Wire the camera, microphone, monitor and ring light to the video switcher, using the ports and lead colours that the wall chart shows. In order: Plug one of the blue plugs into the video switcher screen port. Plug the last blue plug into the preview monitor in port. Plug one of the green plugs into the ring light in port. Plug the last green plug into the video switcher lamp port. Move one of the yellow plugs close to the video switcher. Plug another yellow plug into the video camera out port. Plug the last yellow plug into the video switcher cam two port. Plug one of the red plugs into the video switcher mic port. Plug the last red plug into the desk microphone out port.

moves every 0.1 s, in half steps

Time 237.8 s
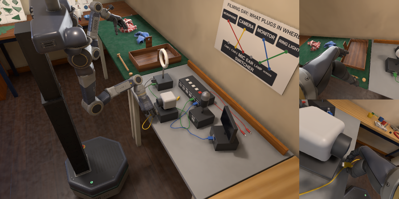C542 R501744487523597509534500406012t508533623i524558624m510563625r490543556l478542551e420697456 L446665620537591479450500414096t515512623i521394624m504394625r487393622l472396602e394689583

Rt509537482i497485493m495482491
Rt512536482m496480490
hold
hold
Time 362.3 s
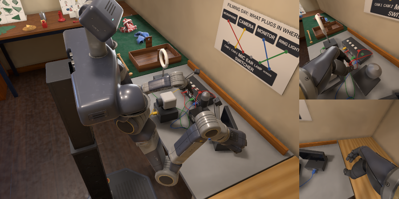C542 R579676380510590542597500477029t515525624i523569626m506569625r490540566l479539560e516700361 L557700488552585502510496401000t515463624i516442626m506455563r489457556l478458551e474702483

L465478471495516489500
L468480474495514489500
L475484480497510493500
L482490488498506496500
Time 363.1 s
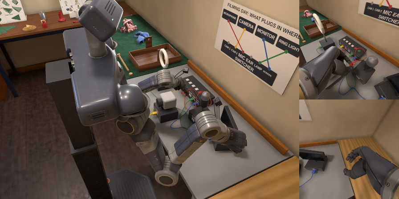C542 R579676380510590542597500477029t515525624i523569626m506569625r490540566l479539560e516700361 L550695481559580493498493400000t516463624i516442626m506455563r489457556l478458551e466705481

L496498500
L491502493499502498500
L484508483498504496500
L475516469498508494500
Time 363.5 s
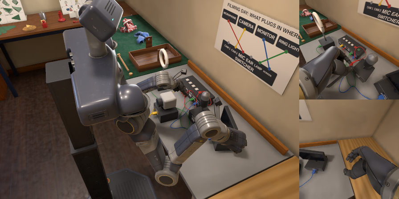C542 R579676380510590542597500477029t515525624i523569626m506569625r490540566l479539560e516700361 L548697479560579491495492400000t516463624i516442626m506455563r489457556l478458551e464706480

L466522458496512495500
L461526451495512493500
L460526449494512491500
L459528448495514493500
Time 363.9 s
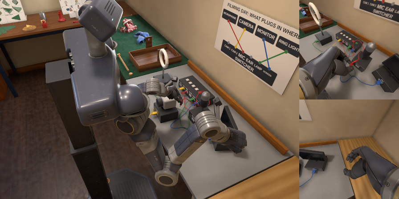C542 R578676380510590542597500477029t515525624i523569626m506569625r490540566l479539560e516700361 L540702467563576482485489402000t516463624i516442626m506455563r489457556l478458551e450709477

L462530449495514493500
L468534448495512493500
L475536450495510493500
L483542448496510495500
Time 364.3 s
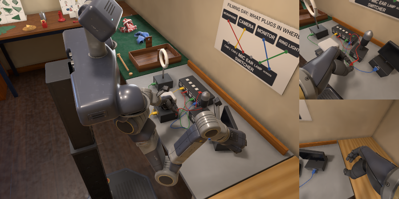C542 R579676380510590542597500477029t515525624i523569626m506569625r490540566l479539560e516700361 L534710455564572474476487404000t516463624i516442626m506455563r489457556l478458551e434708474

L489548451494508496500
L492550449494506496500
L495548450497506497500
L498548453497506497500
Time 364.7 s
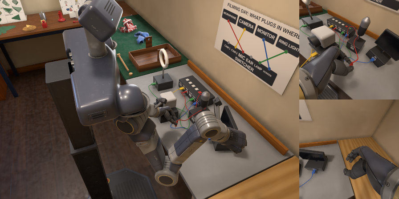C542 R579676380510590542597500477029t515525624i523569626m506569625r490540566l479539560e516700361 L533721444564570469471484406000t516463624i516442626m506455563r489457556l478458551e429707474

L504548457495506498500
L519550466493504499500
L533550474
L537546480496502500500
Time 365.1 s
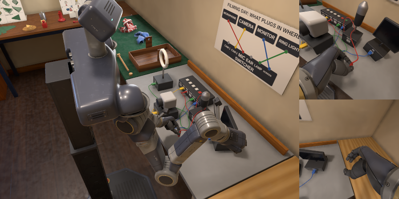C542 R579676380510590542597500477029t515525624i523569626m506569625r490540566l479539560e516700361 L538732436564568464468481407000t516463624i516442626m506455563r489457556l478458551e434708475

L536542483494502500500
L528532489
L517520493498502501500
L507508497
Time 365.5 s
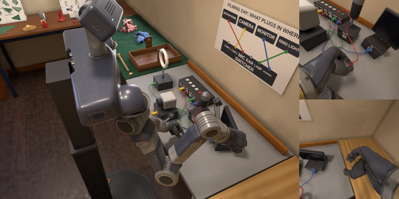C542 R579676380510590542597500477029t515525624i523569626m506569625r490540566l479539560e516700361 L544739434564567462467478408000t516463624i516442626m506455563r489457556l478458551e441709476

hold
hold
L498500501497498503500
L499502503494496507500
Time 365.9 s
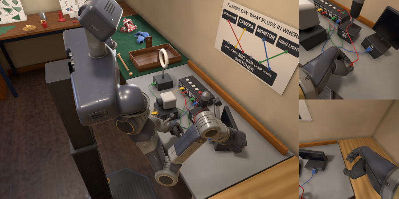C542 R579676380510590542597500477029t515525624i523569626m506569625r490540566l479539560e516700361 L544739434563568461469476408000t516463624i516442626m506455563r489457556l478458551e442709476

L502504504491494510500
L502506506487492512500
L504506505484490513500
L504506505484488513500
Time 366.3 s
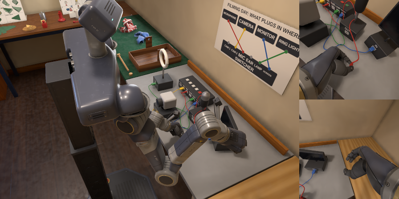C542 R579676380510590542597500477029t515525624i523569626m506569625r490540566l479539560e516700361 L545740434559569458478464409000t516463624i516442626m506455563r489457556l478458551e446709476

L502508506482488514500
L502508506481488512500
L502508506481488512500
L502510506480488510500
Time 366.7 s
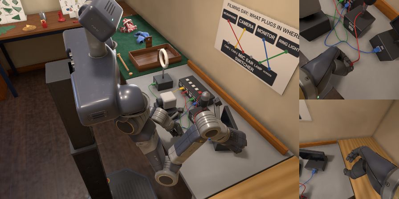C542 R579676380510590542597500477029t515525624i523569626m506569625r490540566l479539560e516700361 L546743435557568454490450414000t516463624i516442626m506455563r489457556l478458551e450709477

L502510506480488508500
L502512504483490507500
L499514503489494505500
L499516503
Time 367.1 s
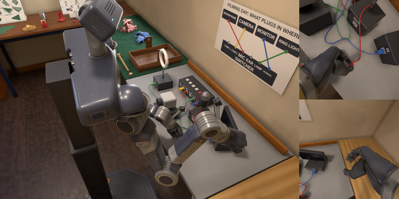C542 R579676380510590542597500477029t515525624i523569626m506569625r490540566l479539560e516700361 L547746436557566450498441419000t516463624i516442626m506455563r489457556l478458551e451709477

L499514503
L496508502
hold
L498500501
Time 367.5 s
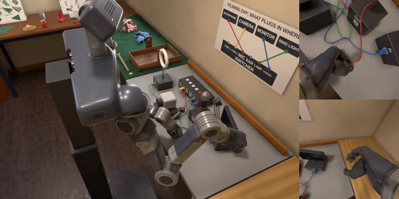C542 R579676380510590542597500477029t515525624i523569626m506569625r490540566l479539560e516700361 L547747436557566451498441419000t516463624i516442626m506455563r489457556l478458551e450709477

hold
hold
L498500501500498500500t501487496i503514495
Lt500496499i501505499
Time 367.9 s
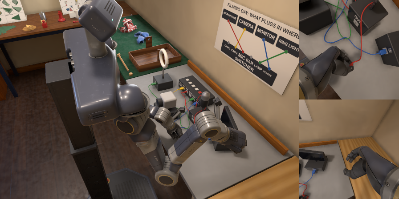C542 R579676380510590542597500477029t515525624i523569626m506569625r490540566l479539560e516700361 L547747436557566451499441419000t516463625i517442626m506455563r489457556l478458551e450709477

Lt500501500i500499500
Lt500502500i499498500
Lt500503500i499497500
Lt500504500i499496500
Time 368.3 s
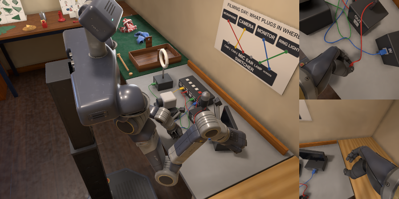C542 R579676380510590542597500477029t515525624i523569626m506569625r490540566l479539560e516700361 L547748436557566451499441419004t516466625i516439626m506455562r489457556l478458551e450709477

Lt499506499i499494499m500501505r500502504l500502504
Lm500501504r500501503l500501503
Li500498500m500501507r500502507l501502506
Lt500501500m500500504r500500504l501500503
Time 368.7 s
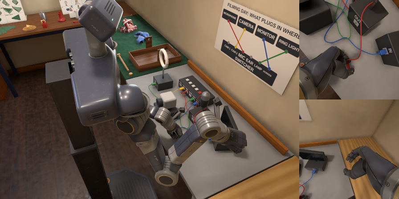C542 R579676380510590542597500477029t515525624i523569626m506569625r490540566l479539560e516700361 L547748436557566451499441419011t515472624i515434626m506456568r490459561l478460556e450709477

Lm500499504r500500504l500500503
Lm500500502r500500502l500500502
L496498502m500500502r500500502
L492498501m500500502
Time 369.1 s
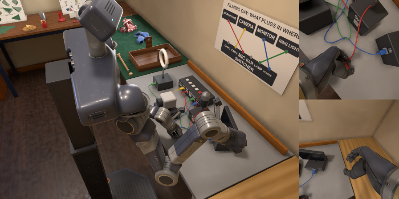C542 R579676380510590542597500477029t515525624i523569626m506569625r490540566l479539560e516700361 L547747436557566451499441419011t515472624i515435626m506456571r490459564l478460558e450709477

L486496503m500500502r500500501l501500501
L478492505m500500502r500501501
L474488504500502500500
L480478504506508504500r500501501
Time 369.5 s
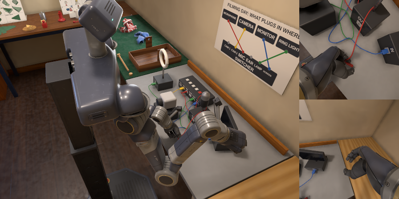C542 R579676380510590542597500477029t515525624i523569626m506569625r490540566l479539560e516700361 L542746437556567451498442419011t515472624i515435626m506456574r490460566l479461559e446709476

L488466503509512507500
L496458500512514508500
L500456500515514509500
L502464499512512508500
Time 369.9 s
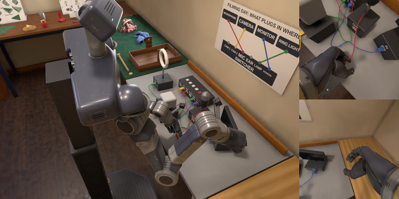C542 R579676380510590542597500477029t515525624i523569626m506569625r490540566l479539560e516700361 L542737437547575452493450414011t515472624i515435626m506456574r490460566l479460559e451708477

L500476500509510505500
L498488501
hold
hold
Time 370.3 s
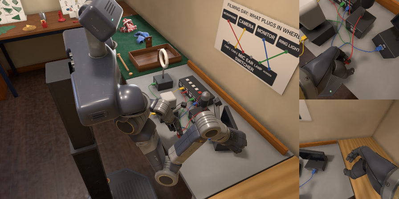C542 R579676380510590542597500477029t515525624i523569626m506569625r490540566l479539560e516700361 L542735437544577453491452413011t515472624i515435626m506456574r490460566l479460559e455708477

hold
hold
hold
hold
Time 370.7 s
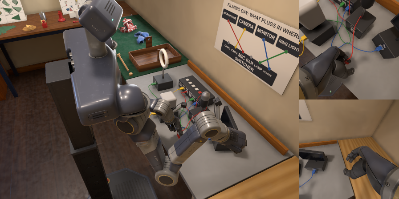C542 R579676380510590542597500477029t515525624i523569626m506569625r490540566l479539560e516700361 L542735437544577453491452413011t515472624i515435626m506456574r490460566l479460559e455708477

hold
L496506502
L496514502
L495522504503500501500
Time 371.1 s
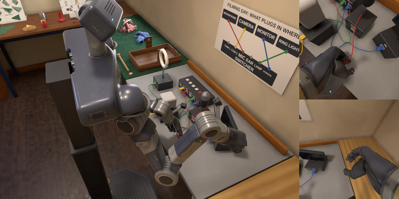C542 R579676380510590542597500477029t515525624i523569626m506569625r490540566l479539560e516700361 L541737437544577453491452413011t515472624i515435626m506456574r490460566l479460559e454708477

L494528507505500502500t500501500i500499499
L491528510509498505500
L488526513514498507500t500503501i500497500
L486524514517498506500t500503500
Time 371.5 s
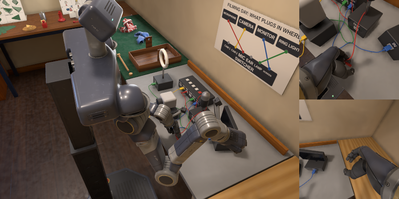C542 R579676380510590542597500477029t515525624i523569626m506569625r490540566l479539560e516700361 L540744440541582460494459409014t515474625i516433625m506456574r490460566l479460559e453708477

L485522515520496507500t500505500i499495500e517496506
L484520513525494509500t500504500i499495500
L486518512530494509500i499497500
L482514509531496511500t500506500i500494500
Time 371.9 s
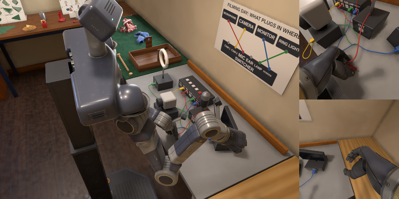C542 R579676380510590542597500477029t515525624i523569626m506569625r490540566l479539560e516700361 L536749443536591479499478402021t515478625i515428625m506456574r490460566l479460559e459707477

L478510509528498510500t500503500i500497500
L480504508523498508500t500507500i500493500
L483500507516500507500
L489500505508500503500
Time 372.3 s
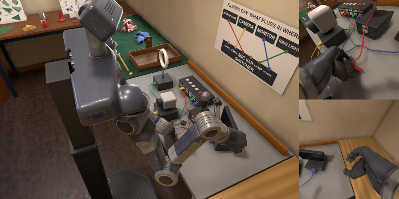C542 R579676380510590542597500477029t515525624i523569626m506569625r490540566l479539560e516700361 L533750445531595494501493400031t515485625i515421626m506456574r490460566l479460559e463706476

L494500502
hold
hold
L498490501
L498480501
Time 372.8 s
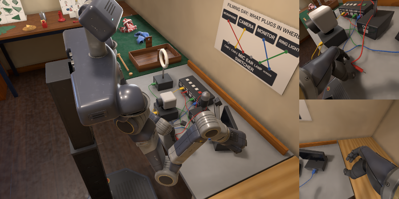C542 R579676380510590542597500477029t515525624i523569626m506569625r490540566l479539560e516700361 L532749445531595494501493400032t515485624i515421625m506456574r490460566l479460559e463706476

L498468501500504500500
L500458500500508500500
L500456500500516500500
L504458498500524500500
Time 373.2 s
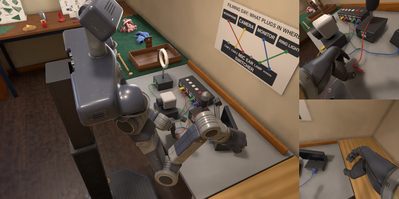C542 R579676380510590542597500477029t515525624i523569626m506569625r490540566l479539560e516700361 L533741445530595492494493400032t515486624i515421625m506456574r490460566l479460559e463706477

L503462497500530500500
L503470497502534499500
L503486497502534499500
L504498498503534501500
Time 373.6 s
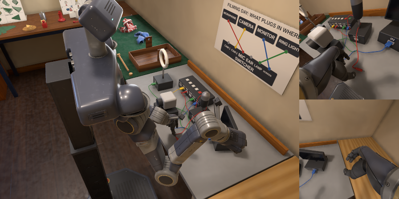C542 R579676380510590542597500477029t515525624i523569626m506569625r490540566l479539560e516700361 L534735444527595485470494405032t515486624i515421625m506456574r490460566l479460559e459707478

L504506498503534501500
L503510497504534500500
L501512497504532500500
L502512499504532498500
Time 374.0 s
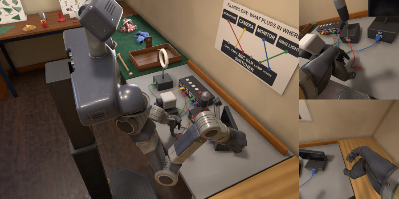C542 R579676380510590542597500477029t515525624i523569626m506569625r490540566l479539560e516700361 L535737443522596482447496415032t515486624i515421625m506456574r490460566l479460559e451708478

L504512498504534498500
L503512497504534498500
L501512497504532498500
L502510499504530498500
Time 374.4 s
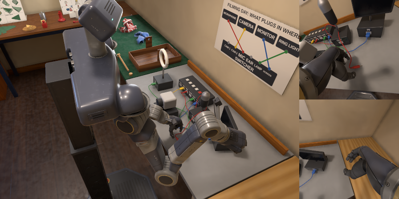C542 R579676380510590542597500477029t515525624i523569626m506569625r490540566l479539560e516700361 L536740442517596480427499432032t515486624i515421625m506456574r490460566l479460559e442709476

L500508500502524499500
L500504500500516500500
hold
L498500501
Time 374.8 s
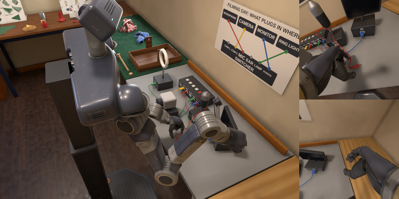C542 R579676380510590542597500477029t515525624i523569626m506569625r490540566l479539560e516700361 L536741442514597479419499442032t515486624i515420625m506456574r490460566l479460559e439708474

hold
hold
L495510504500504500500
L494522507500506500500
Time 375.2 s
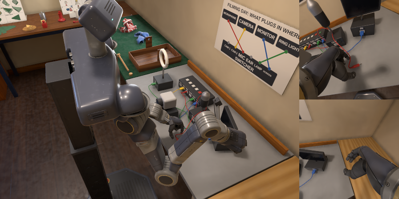C542 R579676380510590542597500477029t515525624i523569626m506569625r490540566l479539560e516700361 L536743442514597478418499443032t515486624i515420625m506456574r490460566l479460559e438708474

L492528507500506500500
L492524507501508497500
L496514506
L497504503500500500500
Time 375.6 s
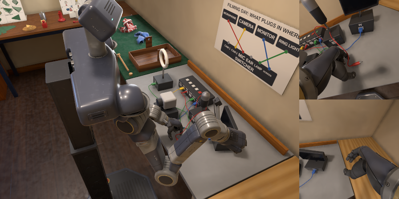C542 R579676380510590542597500477029t515525624i523569626m506569625r490540566l479539560e516700361 L535747444514597478415500447032t515486624i515420625m506456574r490460566l479460559e433708471

hold
hold
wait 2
L497498499
L499498498
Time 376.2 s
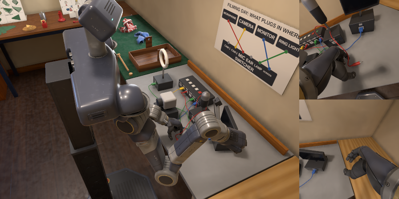C542 R579676380510590542597500477029t515525624i523569626m506569625r490540566l479539560e516700361 L535747444513597478416500446032t515486624i515420625m506456574r490460566l479460559e433708472

hold
hold
hold
Lt500501500i500499500
Lt500506501i500492501
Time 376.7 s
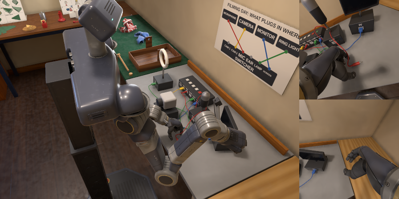C542 R579676380510590542597500477029t515525624i523569626m506569625r490540566l479539560e516700361 L535747443513597478416500446033t515486625i515420626m506456574r490460566l479460559e434708472

Lt500516501i500483501
Lt500522499i500478498
Lt501520498i501483497
hold
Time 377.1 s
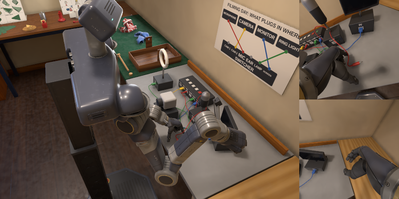C542 R579676380510590542597500477029t515525624i523569626m506569625r490540566l479539560e516700361 L535747443513597478416500446068t515510624i515398625m506456574r490460566l479460559e434708472

Lt500505499
hold
hold
L500504500500502500500t500493501i500505501
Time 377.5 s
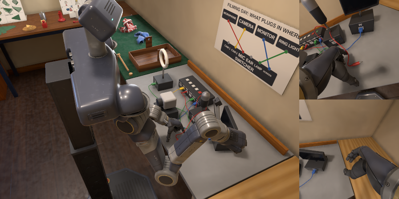C542 R579676380510590542597500477029t515525624i523569626m506569625r490540566l479539560e516700361 L535747443513597478416500446071t515512623i515395624m506456574r490460566l479460559e434708472

L501508497499504498500t500487501i499509501
L503512497499504498500t500485500i499512501
L502512495500504500500t500487494i500508499
L504508494500506500500t500488487
